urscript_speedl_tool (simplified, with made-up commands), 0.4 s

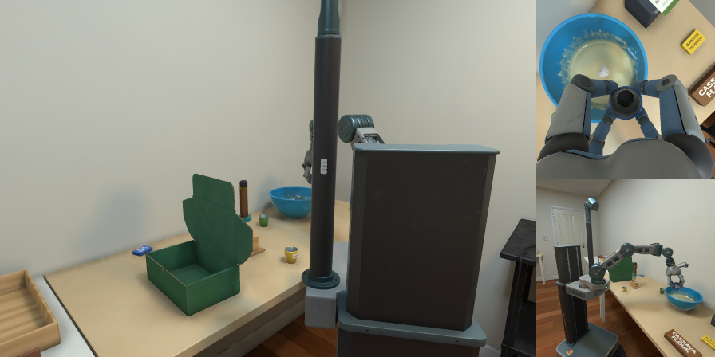R 221 298 1483, 1 92 38, 69 27 -68, 41, tips 0 -30 156, 30 0 157, 0 30 157, -30 0 157. Base. Camera 504, 0 20 98, 100 0 0

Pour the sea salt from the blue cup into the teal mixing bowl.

speedl(in_tool([-0.080, -0.140, 0.095, 0.06, -0.04, -0.17]), a=5)
rq_move(213)
set_thumb([0.000, 0.000, 0.000])
set_index([0.000, 0.000, 0.000])
set_middle([0.000, 0.000, 0.000])
set_ring([0.000, 0.000, 0.000])
set_base([0.000, 0.000, 0.000])
